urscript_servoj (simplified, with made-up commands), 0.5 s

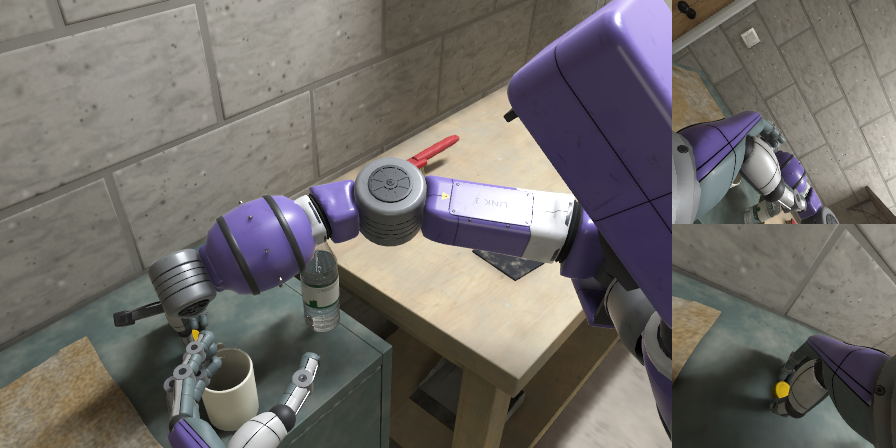R joints 128 17 -114 49 -107 84 -78, 700 -231 915, 0 0 -100, 40 -92 0, 28, tips 16 24 125, 21 65 126, 4 68 125, -12 67 122. L joints 73 31 -9 115 -88 57 -104, 501 56 1208, -21 -97 11, -98 22 5, 83, tips 15 2 125, 21 -95 125, 4 -97 125, -12 -95 122. Torso joints 371. Camera 395 368 1585, 8 -80 -59, -100 -7 -4
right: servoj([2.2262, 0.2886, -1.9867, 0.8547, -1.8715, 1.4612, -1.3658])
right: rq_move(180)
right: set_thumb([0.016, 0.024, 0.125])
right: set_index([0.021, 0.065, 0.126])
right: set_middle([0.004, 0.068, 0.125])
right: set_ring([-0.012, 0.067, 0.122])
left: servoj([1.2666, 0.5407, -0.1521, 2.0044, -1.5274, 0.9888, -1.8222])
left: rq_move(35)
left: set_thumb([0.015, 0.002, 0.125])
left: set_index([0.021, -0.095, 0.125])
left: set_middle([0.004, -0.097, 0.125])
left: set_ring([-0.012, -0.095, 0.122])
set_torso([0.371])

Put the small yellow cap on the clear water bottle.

right: servoj([2.3010, 0.3504, -1.9734, 0.9593, -1.8730, 1.4537, -1.4568])
right: rq_move(235)
right: set_thumb([0.016, 0.038, 0.122])
right: set_index([0.021, 0.057, 0.124])
right: set_middle([0.004, 0.062, 0.125])
right: set_ring([-0.012, 0.058, 0.122])
left: servoj([1.2688, 0.4146, -0.3802, 2.0440, -1.8329, 0.8881, -1.7662])
left: rq_move(44)
left: set_thumb([0.015, 0.001, 0.125])
left: set_index([0.021, -0.095, 0.126])
left: set_middle([0.004, -0.095, 0.125])
